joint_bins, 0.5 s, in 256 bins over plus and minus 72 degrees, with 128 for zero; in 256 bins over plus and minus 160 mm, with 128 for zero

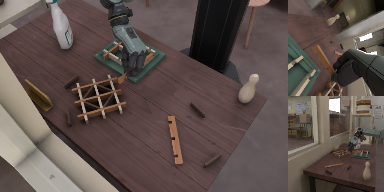R joints 24 20 74 46 -84 -115, 653 -89 85, 43 -1 -90, 14 99 6, 3, tips 20 44 148, 31 66 150, 7 65 150, -13 48 74. Torso joints 719. Base. Camera 1151 296 777, -50 -33 -80, -52 85 -2

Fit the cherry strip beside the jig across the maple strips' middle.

147 123 139 128 107 122 0 128 128 128 128 128 128 128 128 128 128 129 124 128 128 128 128
